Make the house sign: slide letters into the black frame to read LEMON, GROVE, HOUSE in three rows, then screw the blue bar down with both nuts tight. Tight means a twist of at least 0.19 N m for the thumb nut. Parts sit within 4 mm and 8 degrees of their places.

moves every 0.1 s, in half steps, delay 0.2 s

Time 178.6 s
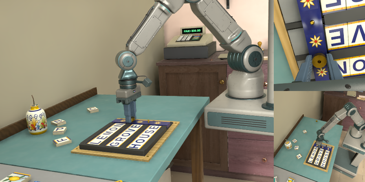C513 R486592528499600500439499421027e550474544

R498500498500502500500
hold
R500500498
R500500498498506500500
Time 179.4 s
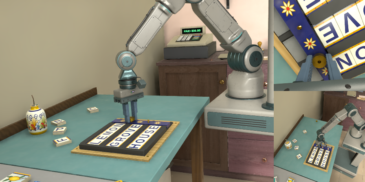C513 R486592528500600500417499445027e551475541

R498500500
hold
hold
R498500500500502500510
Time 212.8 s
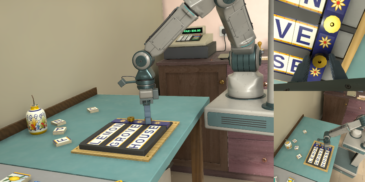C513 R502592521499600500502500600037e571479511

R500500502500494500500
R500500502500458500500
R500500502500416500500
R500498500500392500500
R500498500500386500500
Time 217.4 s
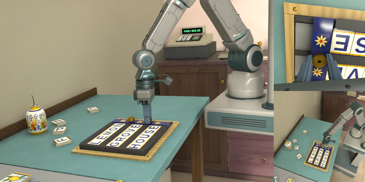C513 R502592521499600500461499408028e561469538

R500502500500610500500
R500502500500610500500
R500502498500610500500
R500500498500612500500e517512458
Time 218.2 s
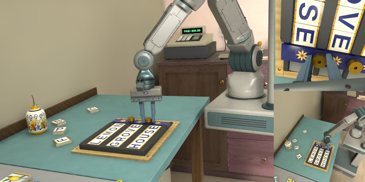C513 R502592521499600500403499522026e566472524

hold
R498500502500502500511
hold
hold
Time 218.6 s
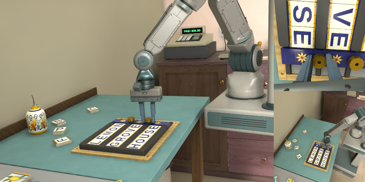C513 R502592521499600500403499525034e566472524

hold
R502498500
R502480500
R500456500
R500428500
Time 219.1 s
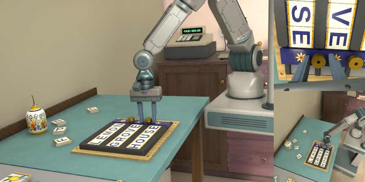C513 R502592521500600500403499526037e567472524

R500412500
R500402500
R502404500
R500418500
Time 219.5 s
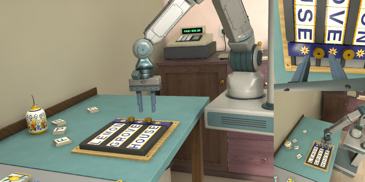C513 R502577521499600500403499526037e574465530

R500440500
R500468500
hold
hold
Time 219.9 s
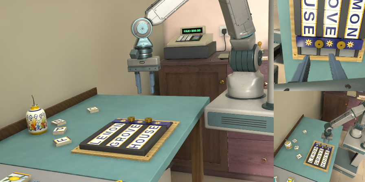C513 R502562521499600500404499526037e579461534

hold
hold
hold
hold
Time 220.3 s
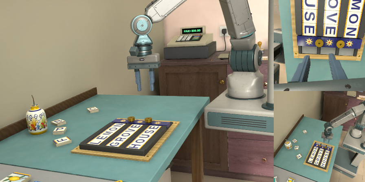C513 R502562521499600500403499526037e579461534

hold
hold
hold
hold
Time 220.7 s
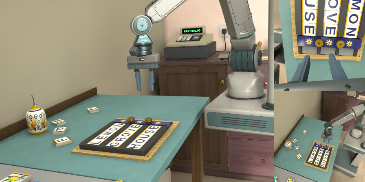C513 R502562521499600500403499526037e579461534

done
